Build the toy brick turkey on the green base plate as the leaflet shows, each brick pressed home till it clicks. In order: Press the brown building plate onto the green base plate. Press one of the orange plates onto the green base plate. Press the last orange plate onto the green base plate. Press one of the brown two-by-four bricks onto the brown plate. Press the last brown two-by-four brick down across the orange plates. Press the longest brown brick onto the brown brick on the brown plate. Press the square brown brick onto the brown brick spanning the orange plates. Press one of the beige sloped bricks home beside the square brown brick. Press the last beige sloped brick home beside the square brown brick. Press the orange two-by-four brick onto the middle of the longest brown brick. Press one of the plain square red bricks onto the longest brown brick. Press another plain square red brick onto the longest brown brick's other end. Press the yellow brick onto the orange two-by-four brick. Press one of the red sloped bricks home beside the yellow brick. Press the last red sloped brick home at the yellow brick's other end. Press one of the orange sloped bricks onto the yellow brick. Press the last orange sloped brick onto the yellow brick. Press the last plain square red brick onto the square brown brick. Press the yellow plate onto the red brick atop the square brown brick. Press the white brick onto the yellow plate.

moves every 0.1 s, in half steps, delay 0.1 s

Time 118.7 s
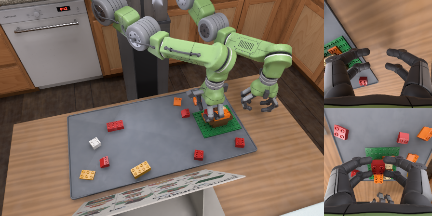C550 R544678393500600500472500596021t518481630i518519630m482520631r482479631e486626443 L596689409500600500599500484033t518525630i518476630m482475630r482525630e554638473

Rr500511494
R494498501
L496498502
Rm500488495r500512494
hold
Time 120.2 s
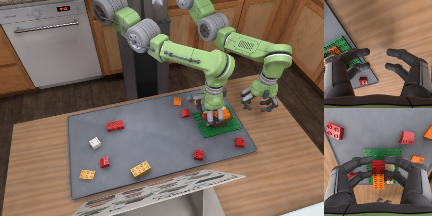C550 R545684393500600500472500596021t518481630i518519630m482521631r482480631e486628443 L596689409500600500599500484033t518525630i518476630m482475630r482525630e554638473

Rr500515492
R496504502
R496512502m500484492
R496520502
R496522502r500516492
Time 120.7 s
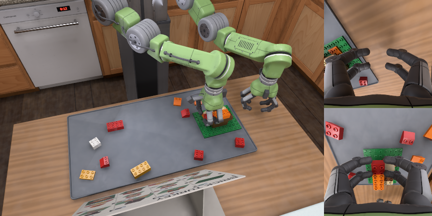C550 R545685393501600500472500596021t518481630i518519630m482521631r482479631e486628443 L596689409500600500599500484033t518525630i518476630m482475630r482525630e554638473

R496522502
R496522502m500483493
hold
R495510504m500482494r500517494
R495502504
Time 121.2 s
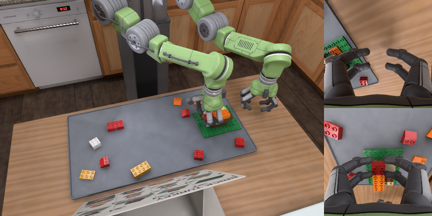C550 R545686393502600500472501596021t518481630i518519630m482521629r482480629e486629443 L596689409500600500599500484033t518525630i518476630m482475630r482525630e555638473

R496500502m500481494
hold
Rr500518493
Rm500480492
Rt500496500i500503500m500484493r500515493
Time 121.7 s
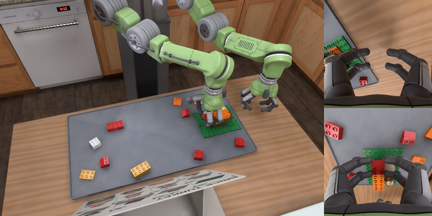C550 R545685393501600500472500596022t518481630i518519630m482520631r482480631e486629443 L596689409500600500599500484033t518525630i518476630m482475630r482525630e554638473

Rt500491501i500509501m500490494r500509494
Rt500489500i500511500m500495494r500504494
Rt500492500i500509500m500497494r500502494
R496502502m500499496r500501496
Rm500500498r500499498
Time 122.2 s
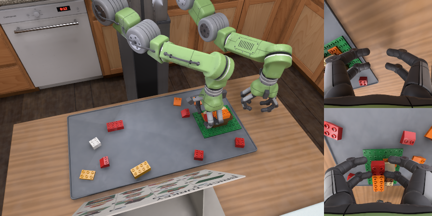C550 R545686393500600500472500596043t518470631i518529631m482521628r482479628e486629443 L596689409500600500599500484033t518525630i518476630m482475630r482525630e555638473

Rm500502500r500498500
Rm500504501r500496501
Rm500507503r500493503
Rm500507503r500493503
Rm500506502
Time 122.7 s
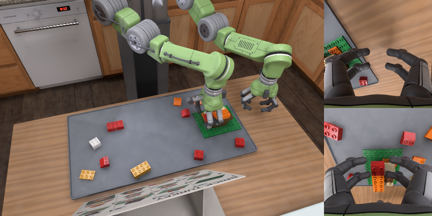C550 R545686393500600500472500596045t518469631i518531631m482526629r482474629e486629443 L596689409500600500599500484033t518525630i518476630m482475630r482525630e554638473

hold
hold
R498486503t500503500i500495500m500496500r500505500
R494474501 L496494499
R481472488500498500500t500505500i500495500 L480480490
R458484473500496500500t500505499i500496499m500496499r500504499 L461462475
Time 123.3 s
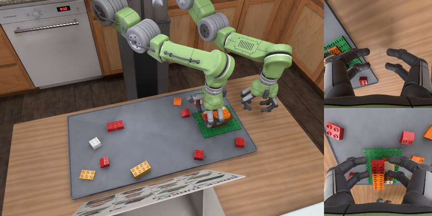C550 R545684393500600500472500596040t518472631i518527631m482527630r482473630e486628443 L596689409500600500599500484033t518525630i518476630m482475630r482525630e554638473

R428498450500492500500t500501500i500499500m500499501r500500501 L434456455
R404510431500488500500t500500499i500496499m500497499r500503499 L411460435
R391518422500486500500t500504498i500491497m500491497r500509497 L393474423
R391522419500484500500t500500501i500501500m500501500r500499500 L386488418
R391522422500484500500 L386496418
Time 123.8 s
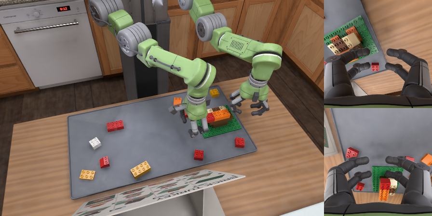C550 R527684380500600500465500594030t518475629i518522629m482522629r482478629e476630438 L579680396500600500599500484033t518525630i518476630m482475630r482525630e550634466

R393522423499486502500m500505502r500494502 L389500418
R393522423499486502500t500499500 L390514420
R393522423499486502500i500501501 L393528423
R398522427499486502500 L402546430
R409520435497488500500 L415554440
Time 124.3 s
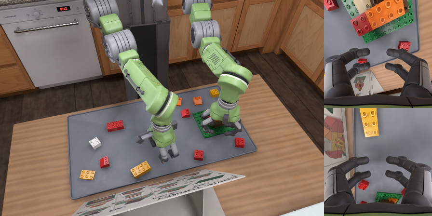C550 R499690359500600501452499588034t518475631i518525630m482525630r482475630e465629428 L550683375500600501599500484033t518525630i518476630m482475630r482525630e542632450

R429514451497492500500 L437548457
R453508469498494499500 L458534473
R477500487 L481516488
R493498500
R500498503499500502500
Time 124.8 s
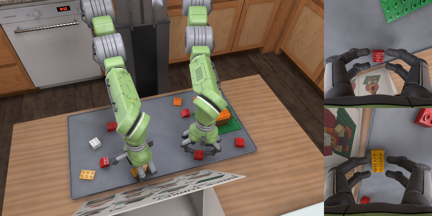C550 R483694347501600501446500584035t518475631i518525631m482525630r482475630e459626421 L535694364500600501599500484033t518525630i518476630m482475630r482525630e536631441

hold
hold
hold
hold
hold
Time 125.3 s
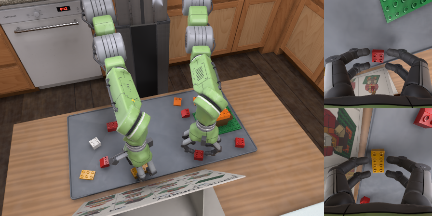C550 R483694347500600500446500584035t518475631i518525631m482525630r482475630e459626420 L536694364500600500599500484033t518525630i518476630m482475630r482525630e536631441

R501496506
hold
hold
hold
L499512502
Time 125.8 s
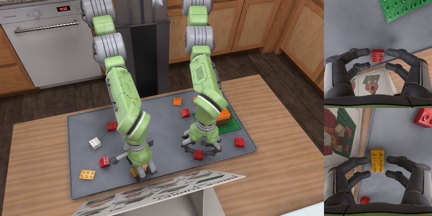C550 R483694347500600500446500584035t518475631i518525631m482525630r482475630e459626421 L536694364500600500599500484033t518525630i518476630m482475630r482525630e536631442

L499524502
L499522504
R500498503 L500512503
hold
hold
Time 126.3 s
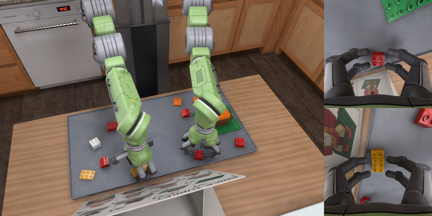C550 R483694347500600500446500584035t518475631i518525631m482525630r482475630e459626421 L536698364500600500599500484033t518525630i518476630m482475630r482525630e536632441

hold
hold
L500500503t500496500i500502500m500502500r500497500
L500502503t500494500i500505500m500505500r500495500
hold
Lm500505500r500496500
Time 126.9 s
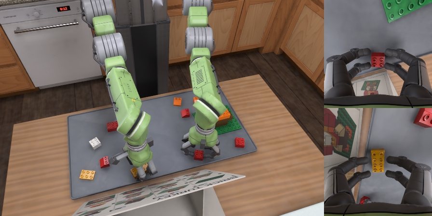C550 R484694347500600500446500584035t518475631i518525631m482525630r482475630e459626421 L536699364500600500599500484026t518520630i518478630m482478630r482522630e536632441

Lt500500499i500504498m500505498r500495498
Lt500500499
hold
L500498503
L500492503i500501500r500495498
L499482504t500499499i500502499m500505497r500494497
